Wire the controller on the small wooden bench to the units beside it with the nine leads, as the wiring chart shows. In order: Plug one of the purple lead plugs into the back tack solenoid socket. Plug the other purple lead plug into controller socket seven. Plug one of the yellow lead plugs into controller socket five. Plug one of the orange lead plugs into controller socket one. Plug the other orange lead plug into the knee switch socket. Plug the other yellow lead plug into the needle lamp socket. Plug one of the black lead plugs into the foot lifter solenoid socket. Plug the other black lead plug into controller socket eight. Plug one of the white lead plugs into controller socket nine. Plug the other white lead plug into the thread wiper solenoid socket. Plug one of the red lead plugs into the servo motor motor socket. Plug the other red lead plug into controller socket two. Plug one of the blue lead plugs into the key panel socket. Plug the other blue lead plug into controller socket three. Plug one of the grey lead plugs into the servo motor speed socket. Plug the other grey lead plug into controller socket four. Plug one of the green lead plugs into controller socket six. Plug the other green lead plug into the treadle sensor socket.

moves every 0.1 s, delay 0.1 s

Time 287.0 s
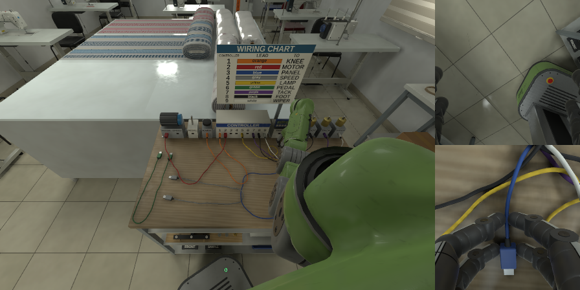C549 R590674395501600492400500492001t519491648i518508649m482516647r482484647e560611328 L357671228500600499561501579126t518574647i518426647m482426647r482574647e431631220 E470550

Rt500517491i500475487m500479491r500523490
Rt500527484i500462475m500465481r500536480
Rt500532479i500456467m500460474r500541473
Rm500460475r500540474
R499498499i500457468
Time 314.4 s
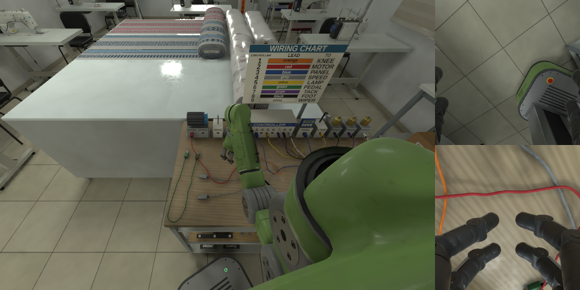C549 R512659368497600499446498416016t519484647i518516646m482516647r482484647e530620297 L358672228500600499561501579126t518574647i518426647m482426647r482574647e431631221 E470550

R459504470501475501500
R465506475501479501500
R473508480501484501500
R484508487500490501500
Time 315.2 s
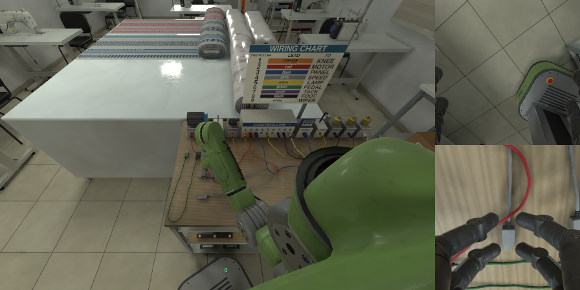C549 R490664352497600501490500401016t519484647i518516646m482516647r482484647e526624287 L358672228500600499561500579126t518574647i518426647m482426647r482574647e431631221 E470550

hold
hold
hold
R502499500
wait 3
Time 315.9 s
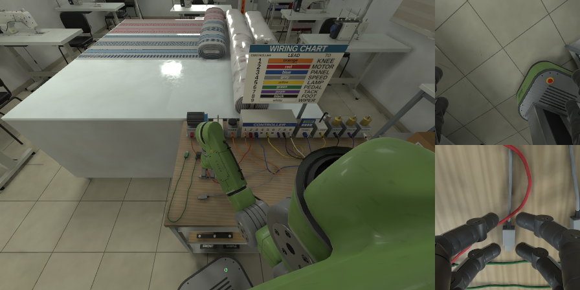C549 R490664353497600501490500401016t519484647i518516646m482516647r482484647e526624287 L358672228500600499561500579126t518574647i518426647m482426647r482574647e431631221 E470550

R499501499499500497500
R497502500499500492500
R494504500498501485500
R492506500498502480500
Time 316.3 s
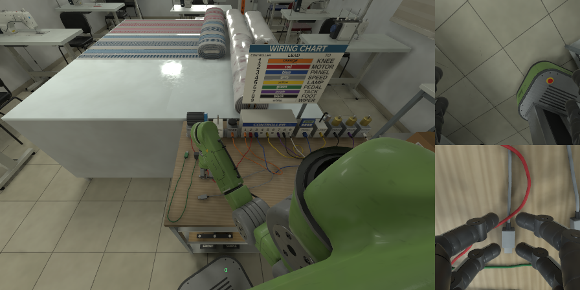C549 R489665353505600499489500401016t519484647i518516646m482516647r482484647e525622288 L358671228500600499561500579126t518574647i518426647m482426647r482574647e431631221 E470550

R492509500498502479500
R493512500498502482500
R496512500499501488500
R499511499499500494500
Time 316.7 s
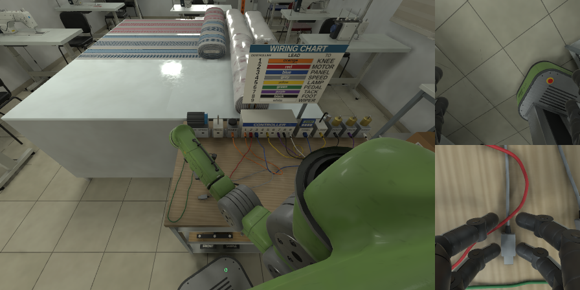C549 R487669353533594495486500401016t519484647i518516646m482516647r482484647e515616295 L358672228500600499561500579126t518574647i518426647m482426647r482574647e432631221 E470550

R500507498500500498500
R501504499
Re499494501
R501500500500500500500m500499499r500500499
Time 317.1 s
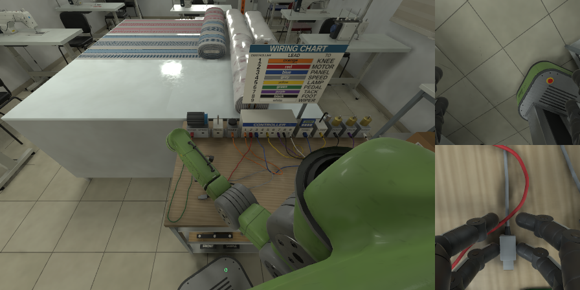C549 R486672352537593495486500401016t519484647i518516646m482517647r482484647e512617297 L358672228500600500561500579126t518574647i518426647m482426647r482574647e431631221 E470550

hold
hold
hold
Rr500501500
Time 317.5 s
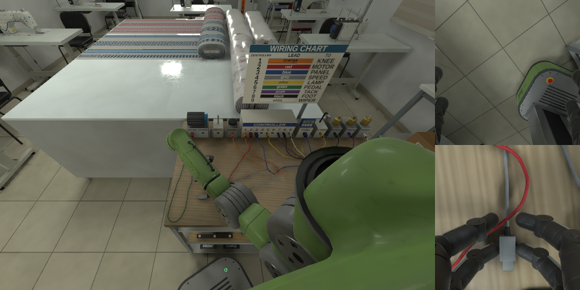C549 R486672352537593495486500401016t519484647i518516646m482516646r482483646e513616297 L358672228500600499561500579126t518574647i518426647m482426647r482574647e431631221 E470550

Rt500503500i500498500m500498500r500502500
Rt500506500i500495500m500496500r500505500
Rm500501500r500500501
Rt500506500i500495500m500501500r500499500
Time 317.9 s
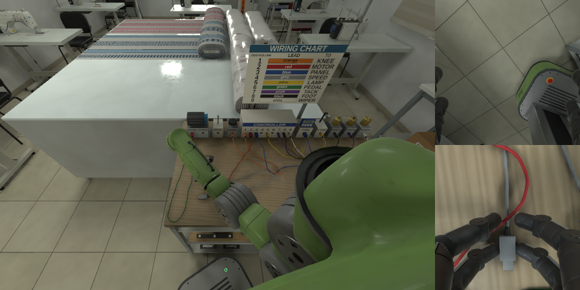C549 R486672352537593495486500401009t519488647i518514646m482516647r482484647e512616297 L358672228500600500561500579126t518574647i518426647m482426647r482574647e431631221 E470550

Rt500506500i500495500
Rt500506500i500495500r500500499
Ri500495500
Ri500495500
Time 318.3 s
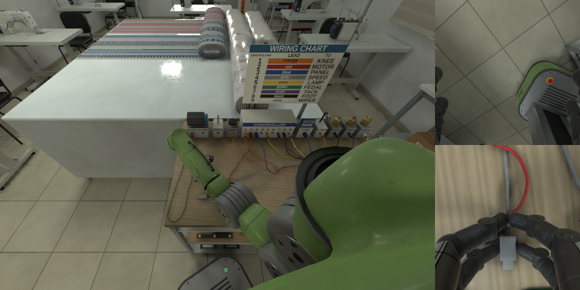C549 R486672352537593495486500401000t519495647i518509647m482517647r482483647e513616297 L358672228500600499561500579126t518574647i518426647m482426647r482574647e431631221 E470550

Rt500508496i500489495m500489496r500511496
R501498500t500505497i500494497m500493498r500507498
R499497500
R494496499500499500500r500505499
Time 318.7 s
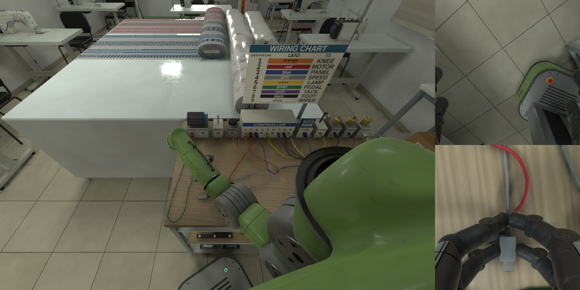C549 R486672353537593495486500401000t519496647i518508647m482515646r482485646e512616297 L358672228500600499561500579126t518574647i518426647m482426647r482574647e431631221 E470550

R488496498500497500500
R483497498500496500500i500495498
R480499498500496500500
R483501498500497501500
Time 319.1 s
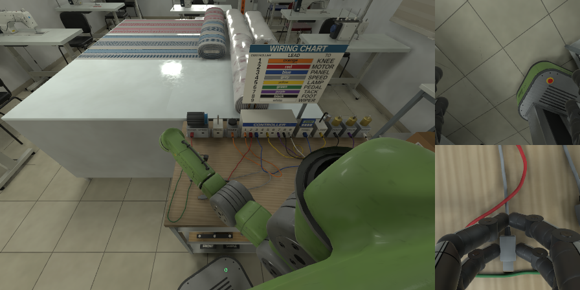C549 R480671352538593496490500400000t519496646i518508647m482515646r482485646e509615298 L358672228500600499561500579126t518574647i518426647m482426647r482574647e431631221 E470550

R488502498500498501500t500503498
R495502499i500496497
R499502499500499500500i500496498
hold
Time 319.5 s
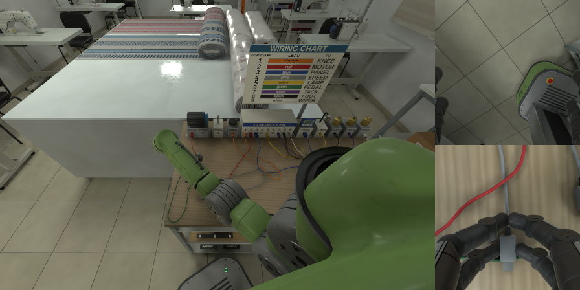C549 R475672352538593497493500400000t519495646i518508646m482515646r482485646e506615299 L358672228500600499561500579126t518574647i518426647m482426647r482574647e432631221 E470550

Rt500503499
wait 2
Rt500501499i500498499m500496499r500504499
Rt500493500i500504500m500500499r500500499
Rt500485500i500512500m500504500r500496500
Rt500484500i500514500m500505500r500495500
Rm500505500r500495500
